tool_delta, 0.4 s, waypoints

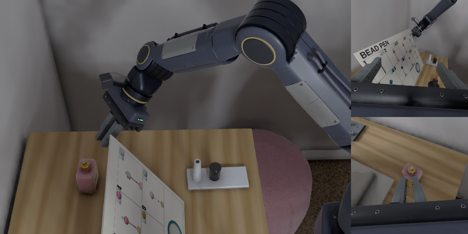R -158 893 699, -56 76 -34, -51 1 86, 12. L 55 753 187, -37 13 92, 93 0 37, 110. Camera 1046, 0 76 65, 100 0 0

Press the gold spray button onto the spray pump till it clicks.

R529506546498501501495 L500500500500500500500
